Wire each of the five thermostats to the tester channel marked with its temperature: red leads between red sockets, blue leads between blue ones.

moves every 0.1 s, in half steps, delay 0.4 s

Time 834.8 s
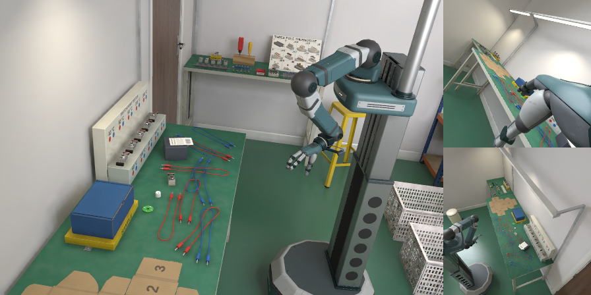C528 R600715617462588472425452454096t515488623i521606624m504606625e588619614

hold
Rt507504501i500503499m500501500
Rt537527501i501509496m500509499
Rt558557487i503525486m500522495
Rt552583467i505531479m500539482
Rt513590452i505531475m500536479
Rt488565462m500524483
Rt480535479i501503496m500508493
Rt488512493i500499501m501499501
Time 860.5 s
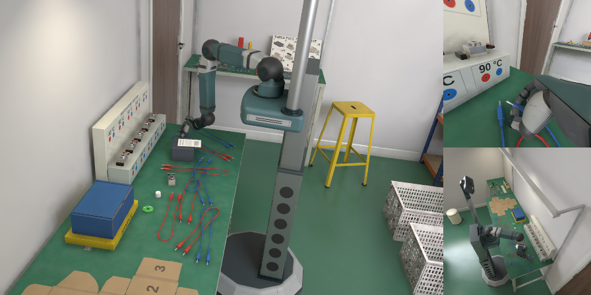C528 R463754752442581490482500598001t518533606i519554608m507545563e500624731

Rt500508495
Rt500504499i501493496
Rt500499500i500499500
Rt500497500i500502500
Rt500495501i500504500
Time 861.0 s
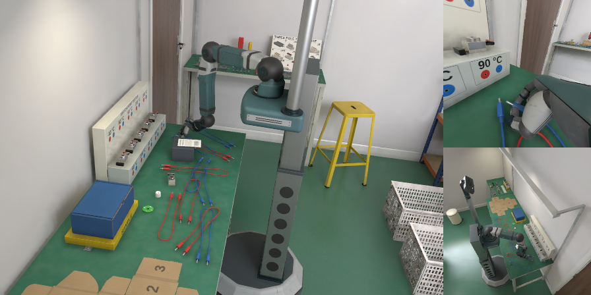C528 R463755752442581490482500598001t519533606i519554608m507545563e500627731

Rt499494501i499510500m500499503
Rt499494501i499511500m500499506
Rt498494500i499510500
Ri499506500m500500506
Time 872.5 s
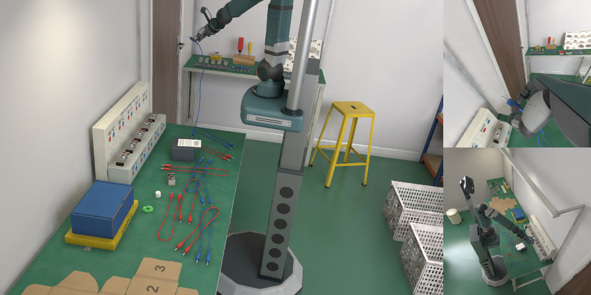C528 R477625757427568496516522596000t519536606i518557608m507545562e564541674

R546628509489506486500
R527634509486502485500
R508636509486498485500
R486634511487492487500t502526480
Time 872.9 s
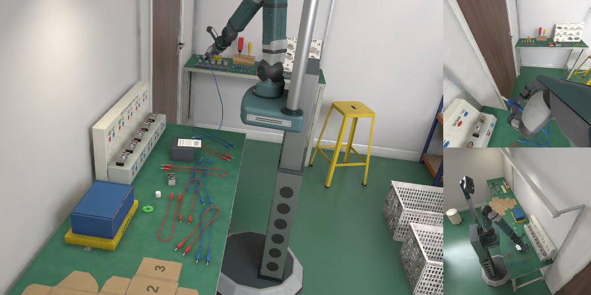C528 R490650758433574496525527593000t519537606i518557608m507545562e557542683

R469630510489488486500
R450626510487484487500
R435620509488484489500
R425614509490482487500
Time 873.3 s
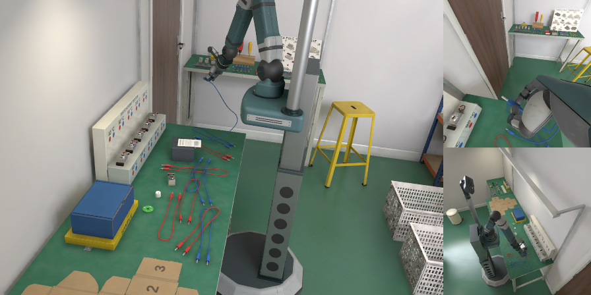C528 R496677759440579490529533590000t519537606i518557608m507545562e544549704

R420610507490480487500
R415608508491482489500
R418608508492484491500
R427598508493486493500
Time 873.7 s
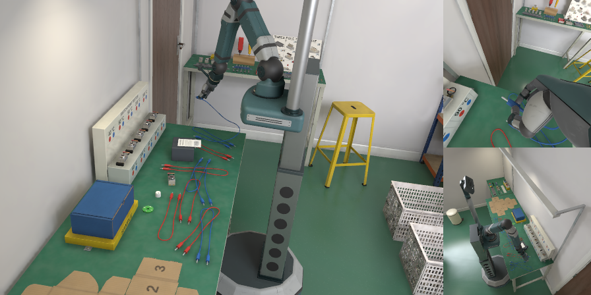C528 R486704761449583477523539589000t518537606i518557608m507545562e527567723

R439584507496488493500
R449568506498492497500
R461556505500494500500
R470544505
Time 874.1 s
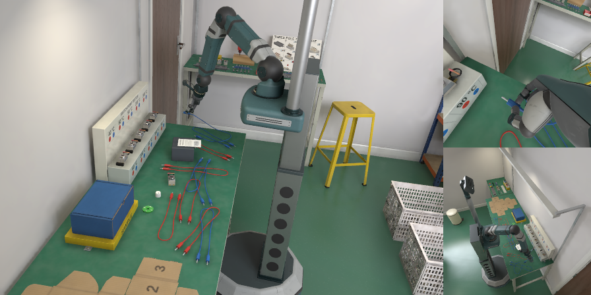C528 R470727762460585465515544589000t518537606i518557608m507545562e512588730

R477536505501498502500
R486520504t502522483i505478484
Rt501519487i504481487m500501498
Rt501515490i503485490
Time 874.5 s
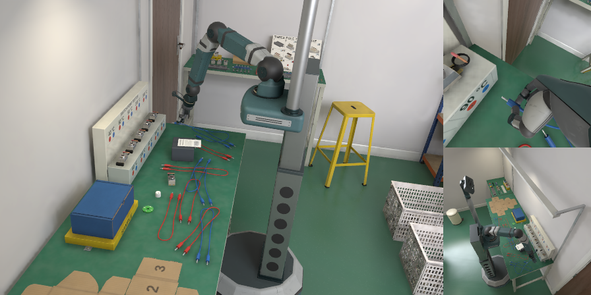C528 R460742762466585460510546588000t518537606i518557608m507545562e504605732

Rt501512492i503488492m500501499
Rm500500501
hold
hold
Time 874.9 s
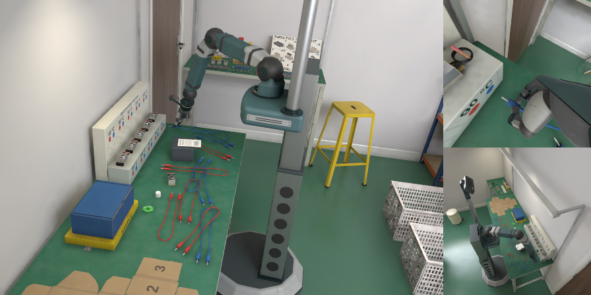C528 R456747763466585460509546588000t518537606i519557608m507545562e503611732

hold
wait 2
R491500501
R482500502501500502500
R478498502501502502500
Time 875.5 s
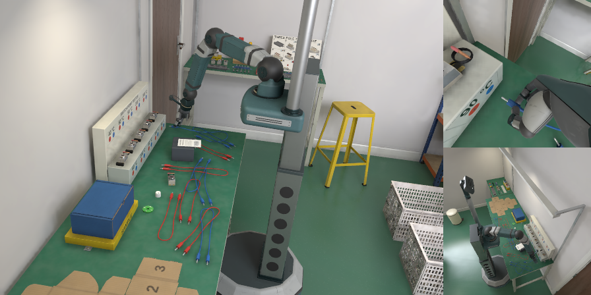C528 R456747763465585460509546588000t518536606i518557608m507546562e503611732

R478498502499502503500
R477498505
R479500504501500502500
R480500503
R482500502
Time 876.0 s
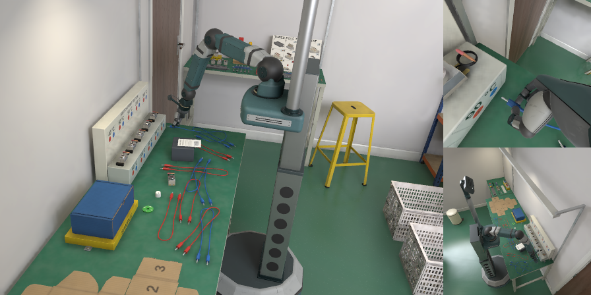C528 R454747763465585460509546589000t518536606i518557608m507546562e502611731

hold
hold
Rt501514492i503487491m500500501
Rt501512493i502488492
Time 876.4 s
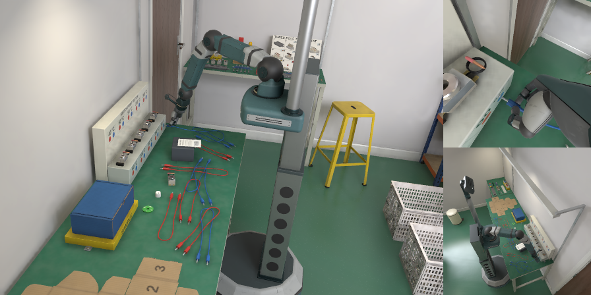C528 R449747764464584460509546589000t518536606i518557608m507546562e501613730

hold
Rt501513492i501486491
R497496499t502516491i496483488
Rt503518489i496481485
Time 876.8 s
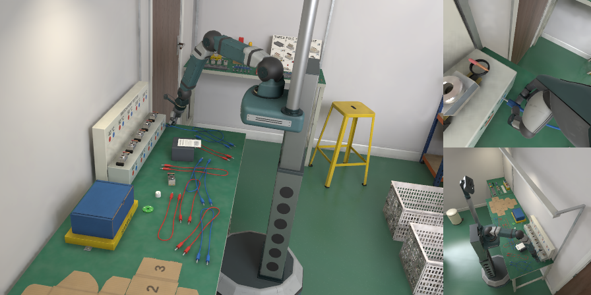C528 R448747764463584460509546588000t518536606i518557608m507546562e501614730

Rt505519488i500479483
Rt505516491i503483488m500500499
R500502500500498500500t504512493i503487491
Ri503488492
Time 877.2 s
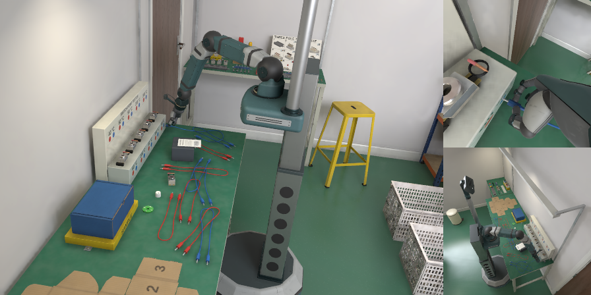C528 R448747765463584460509546588000t516537605i523558609m507546563e501614730

Rt504512493
R500500500
hold
R499500498498502501500
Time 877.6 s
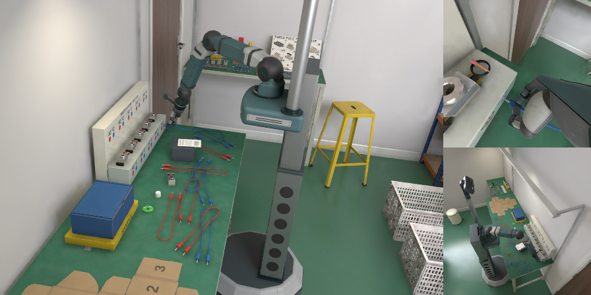C528 R448747764464584460508546589000t517536606i518557608m507546562e501614730

R496500498493510497500
R492500498489514493500
R485498498490510495500
R478498499t503515491i503486491m500500501
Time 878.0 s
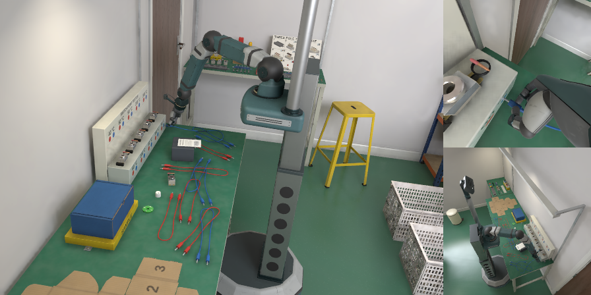C528 R448747764464584460508546589000t517536606i518557608m507546562e500614730

R475498501500498500500t504518489i504483489
R475498501t503520487i504481487
Rt504522486i505479485
R486498500500498500500t505524483i506476482
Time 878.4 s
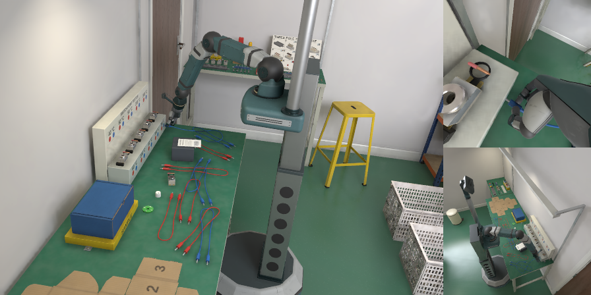C528 R446746764463583458516551585000t518536606i519557607m507546562e500615729

R489498497t505525483i506475481
hold
R499500498t504524482
R504502500500500500500
